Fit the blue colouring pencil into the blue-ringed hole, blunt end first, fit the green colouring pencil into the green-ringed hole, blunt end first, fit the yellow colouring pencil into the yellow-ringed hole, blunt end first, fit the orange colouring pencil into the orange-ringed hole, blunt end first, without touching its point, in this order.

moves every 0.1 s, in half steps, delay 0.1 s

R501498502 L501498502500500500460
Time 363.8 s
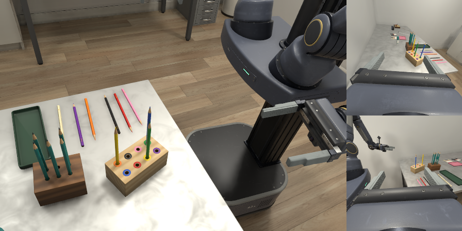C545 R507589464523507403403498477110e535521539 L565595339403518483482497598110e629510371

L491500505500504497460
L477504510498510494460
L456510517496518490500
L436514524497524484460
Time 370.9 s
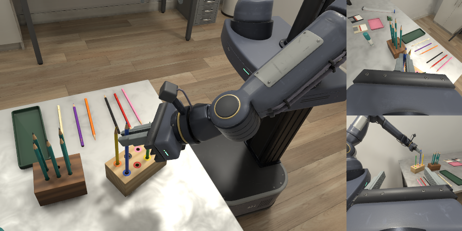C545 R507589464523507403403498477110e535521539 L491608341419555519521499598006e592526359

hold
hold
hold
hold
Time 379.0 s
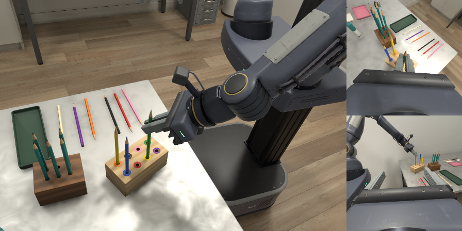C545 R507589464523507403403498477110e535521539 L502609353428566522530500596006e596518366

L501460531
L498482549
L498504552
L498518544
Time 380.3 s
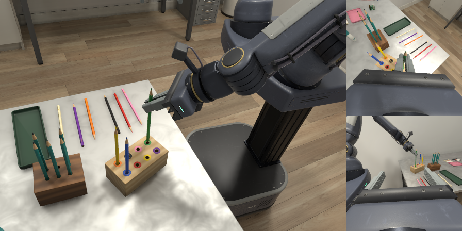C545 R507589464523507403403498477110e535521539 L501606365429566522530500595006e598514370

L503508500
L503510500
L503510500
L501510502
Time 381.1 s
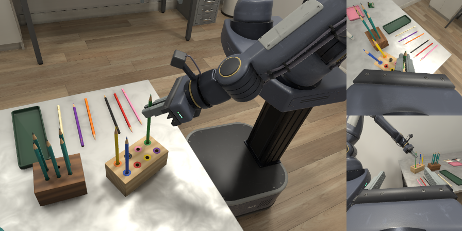C545 R506589464523507403403498477110e535521539 L501611365429566522530500596006e597517367

L501510502
L501510502
L503512500
L503510500
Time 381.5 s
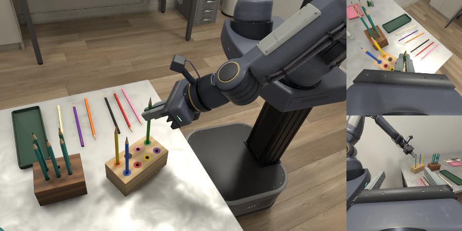C545 R506589464523507403403498477110e535521539 L501613365429566522530500595006e596518366

L501510502
L501510502
L501510502
L503510500
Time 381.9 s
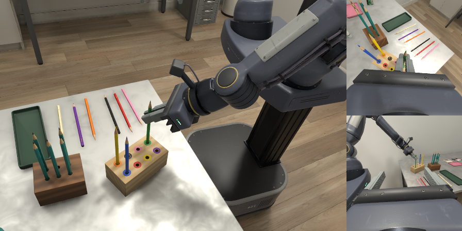C545 R506589464523507403403498477110e535521539 L501616365429566522530500595006e595520364

L503510500
L503510500
L501510502
L501510502
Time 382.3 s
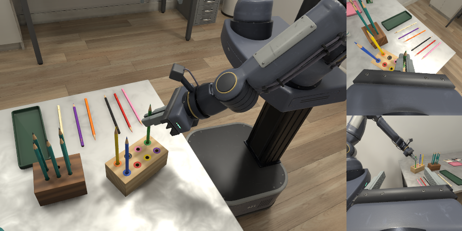C545 R506589464523507403403498477110e535521539 L501618364428566522530500596006e595521363

hold
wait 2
L501500502500500500510
hold
hold
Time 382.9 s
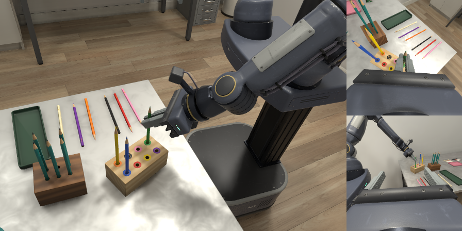C545 R507589464523507403403498477110e535521539 L501620365429566522530500596006e595522362

hold
hold
hold
L510490496
L523478493
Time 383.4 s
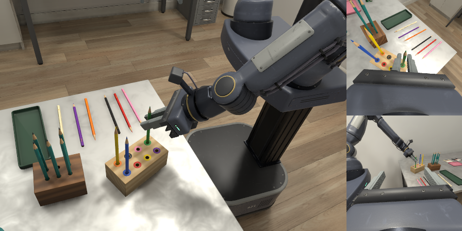C545 R506589464523507403403498477110e535521539 L501620365429566523530500595016e594523362

L536466490500498500500
L541458489499496498500
L535458488500490497500
L521464490502482496500
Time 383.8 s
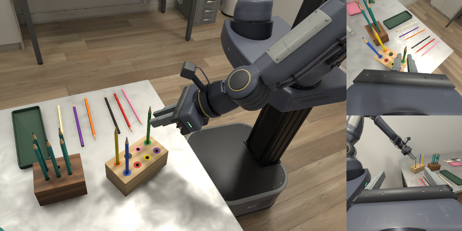C545 R507589464523507403403498477110e535521539 L507614362428567521528500596016e600517366

L509470489500474494500
L500472487501470492500
L495474485501466492500
L490478485501464492500
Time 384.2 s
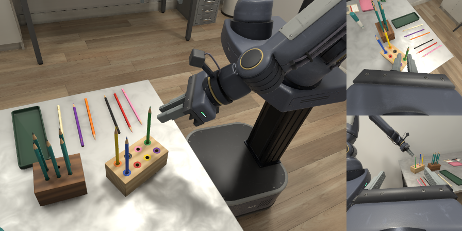C545 R507589464523507403403498477110e535521539 L510607360429570510512498599016e604511372

L486486483501464492500
L480490483501464492500
L473496481501462492500
L469502482501462492500
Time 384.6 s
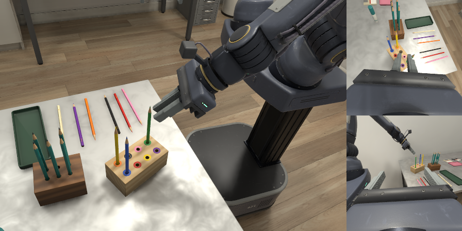C545 R507589464523507403403498477110e535521539 L506604356433574492486498599016e599507382

L464506483501464492500
L464508483501468492500
L470506486499474493500
L478506490499480496500
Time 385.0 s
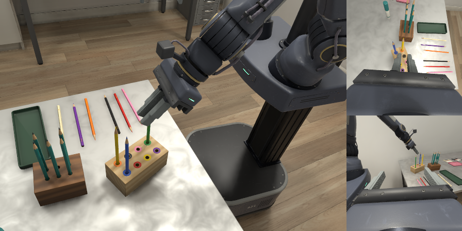C545 R506589464523507403403498477110e535521539 L499605353442578477462499592016e582508399

L488504495499488498500
hold
hold
hold
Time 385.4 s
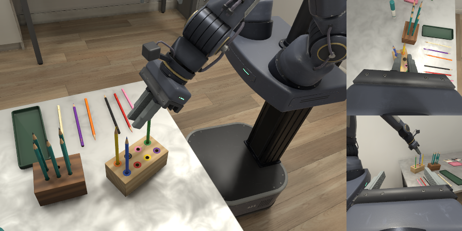C545 R506589464523507403403498477110e535521539 L495607351446579471453500588016e574511407

hold
L493512495
L484526487
L473542481
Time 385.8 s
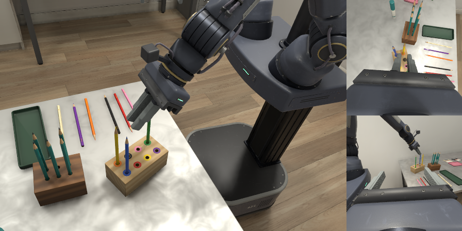C545 R507589464523507403403498477110e535521540 L494608351446579471453500588016e573511407

L469548479
L470546484
L478534487
L484524490
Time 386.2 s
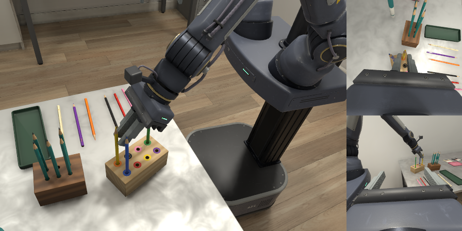C545 R506589464523507403403498477110e535521539 L488618347446579471453500588016e566518401

L488518492
L493510495
L499504498501500502500
hold
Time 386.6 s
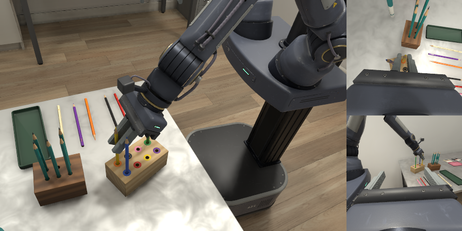C545 R506589464523507403403498477110e535521540 L485621346446579471453500588016e562522399

L503498500500500500484
hold
hold
hold
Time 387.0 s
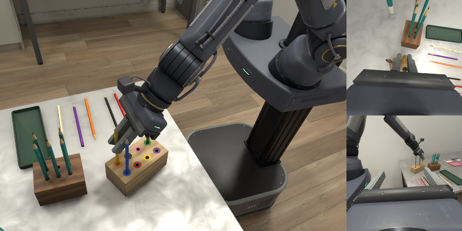C545 R506589464523507403403498477110e535521540 L485621346446579471453500588014e563522399

hold
hold
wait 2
L503478500
L503454500
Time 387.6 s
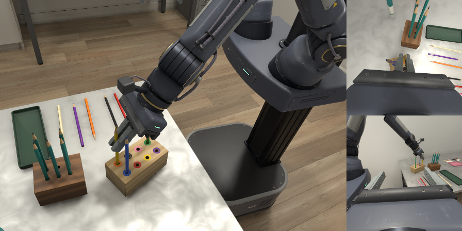C545 R506589464523507403403498477110e535521539 L485621346446579471453500588006e563522399

L501434502
L501428502
L503432500500502500500
L508444501500506500500
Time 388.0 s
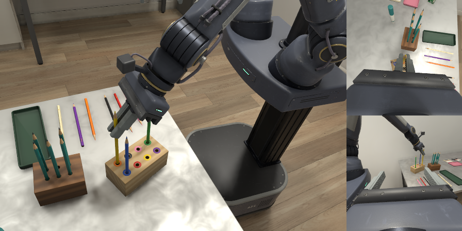C545 R506589464523507403403498477110e535521539 L485608346446579471453500588006e565518405

L517464504500514500500
L526482509500522500500
L535494512500528500500
L539498514500532500500
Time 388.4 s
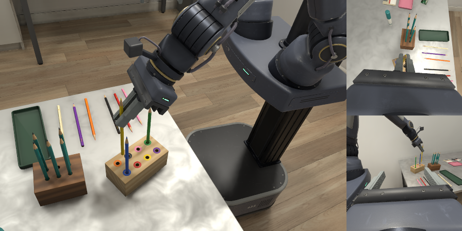C545 R506589464523507403403498477110e535521540 L489602347443579478464500593006e572513403

L540500516500534500500
L540498516501534502500
L537498515503532500500
L536500514502530499500
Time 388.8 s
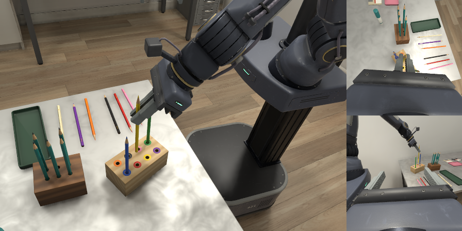C545 R506589464523507403403498477110e535521540 L497602350439579492487500599006e583509392

L530510514500526500500
L522518510500518500500
L512526505500508500500
L504530502
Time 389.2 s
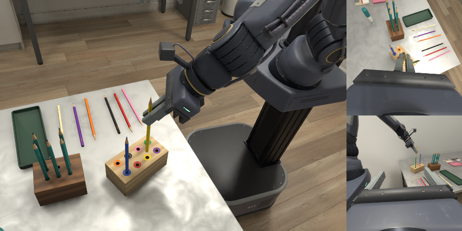C545 R507589464523507403403498477110e535521539 L502605352439579502503500600006e589509386

L503520500
hold
L503498500500502500500
hold
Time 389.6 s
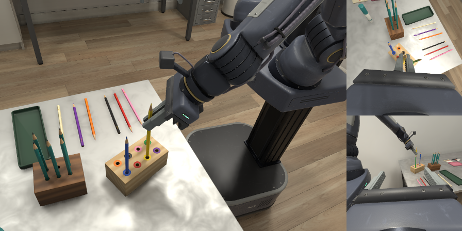C545 R506589464523507403403498477110e535521539 L502608352439579502503500600006e588510384

hold
hold
L503502500e501502492
L501508502e501504489
L501510502e498506491
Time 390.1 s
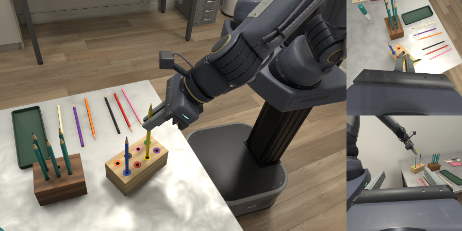C545 R506589464523507403403498477110e535521539 L502608352439579503504500600006e588510383

L501510502
L503510500
L503510500
L503510500
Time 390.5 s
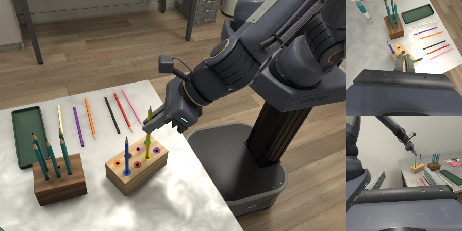C545 R506589464523507403403498477110e535521539 L502611352439579503504500600006e587512382

L503510500
L503510500
L501510502
L501510502
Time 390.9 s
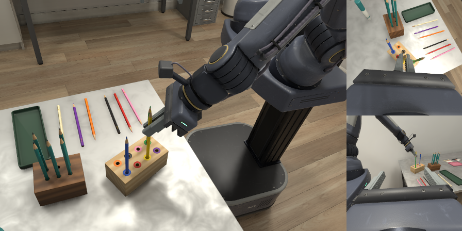C545 R506589464523507403403498477110e535521539 L502613352439579503504500600006e587513380

L501510502
L503510500
L503510500
L503510500
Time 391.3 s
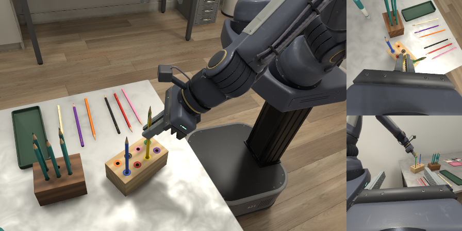C545 R506589464523507403403498477110e535521539 L502616352439579503504500600006e586514379

L501508502
L501508502
L503510500
L503510500
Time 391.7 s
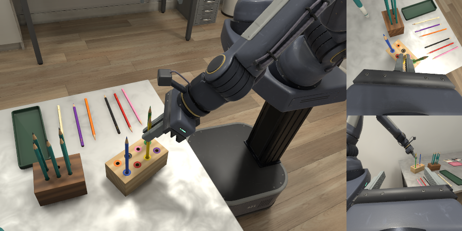C545 R506589464523507403403498477110e535521539 L502618352439579502504500600006e585515378

L501510502
L501510502
L503510500
hold
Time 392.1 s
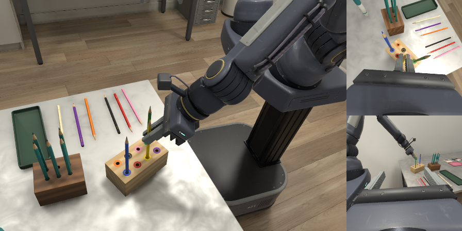C545 R506589464523507403403498477110e535521539 L502620352439579502504500600006e585516376

hold
hold
L500498500500500500510
hold
hold
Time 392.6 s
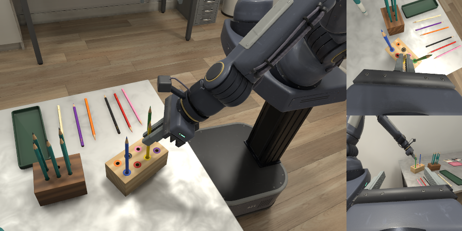C545 R507589464523507403403498477110e535521539 L502621352439579503504500600006e585516376

hold
hold
hold
L504496502
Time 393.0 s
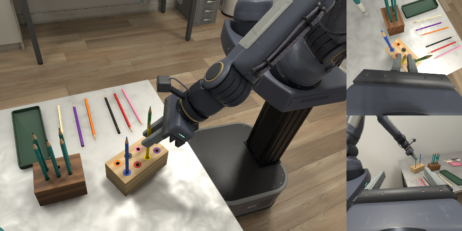C545 R506589464523507403403498477110e535521539 L502621352439579503504500600016e584516376

L514484501
L527466501
L538444501500502500500
L539428506500506500500
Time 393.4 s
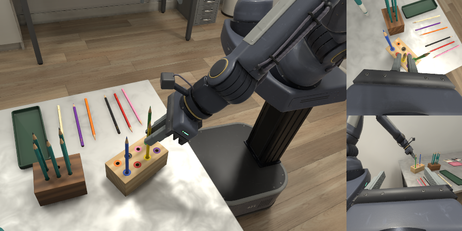C545 R506589464523507403403498477110e535521539 L504618352439579503504500600016e587514377

L522426513499514498500
L496434520496522498500
L470444526496530498500
L455450531496534498500
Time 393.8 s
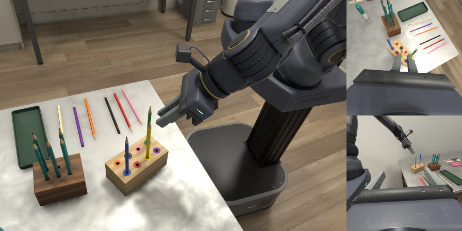C545 R507589464523507403403498477110e535521539 L509604354440579507513501599016e595507383

L449464533497536497500
L448474534496536498500
L448488534496538498500
L448500534496538498500
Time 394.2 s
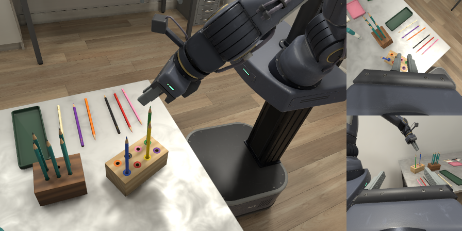C545 R506589464523507403403498477110e535521539 L498596361445581520538503593016e589509385

L449514533496538498500
L448526534496538498500
L449540533496536498500
L449550533496536498500
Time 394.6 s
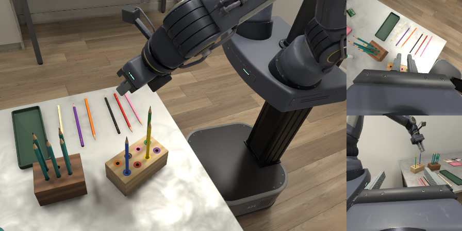C545 R506589464523507403403498477110e535521540 L487598368453583531562505579016e578516384

L449562533496538498500
L451572532494536500500
L452586533494536500500
L457588529496532498500
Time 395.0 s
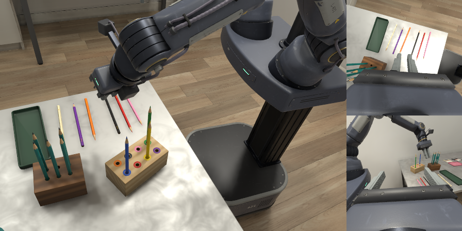C545 R506589464523507403403498477110e535521540 L476611376464585540581506559016e563530382

L460586527497530500500
L467576520497526500500
L476554515497518500500
L486536512499512498500
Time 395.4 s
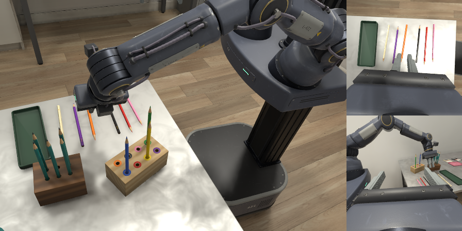C545 R506589464523507403403498477110e535521540 L468629381475586544592507540016e551549382

L494516505
hold
hold
hold
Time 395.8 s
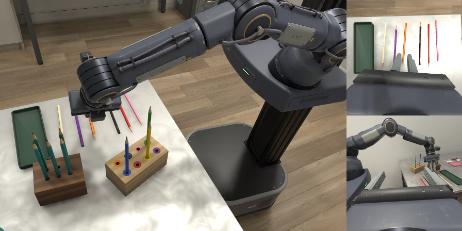C545 R506589464523507403403498477110e535521540 L466634383478586545594506535016e548556383

L498514507
L495530515500500503500
L490548525
L488556529
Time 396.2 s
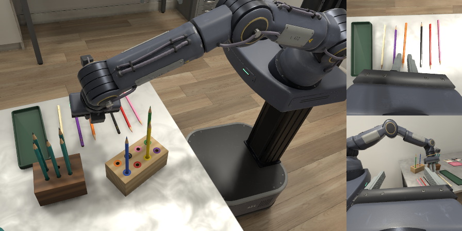C545 R506589464523507403403498477110e535521540 L465638385477586545594507535016e547558383

L488554529
L491542523
L493528517
L496522514
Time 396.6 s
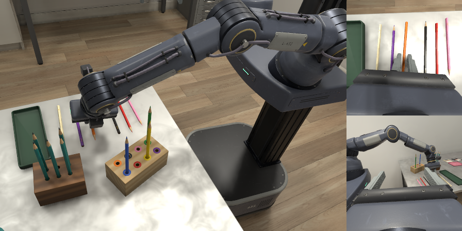C545 R506589464523507403403498477110e535521540 L462649390477586545594507535016e544565386

L498512507
L500504503
hold
L503500500499498498484
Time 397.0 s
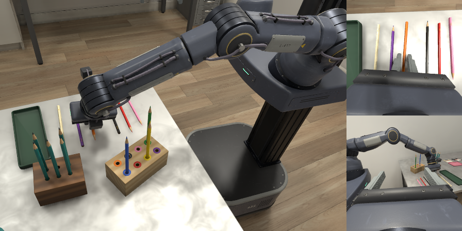C545 R507589464523507403403498477110e535521540 L461651391477586545594507535016e543568387

hold
L503500500500500500500
hold
hold
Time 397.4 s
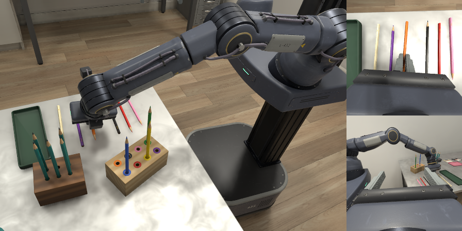C545 R506589464523507403403498477110e535521540 L461651391477586545593507535006e543568387

hold
L503478500
L503460500497500500500
L505446493492502499500
L511450488486502496500
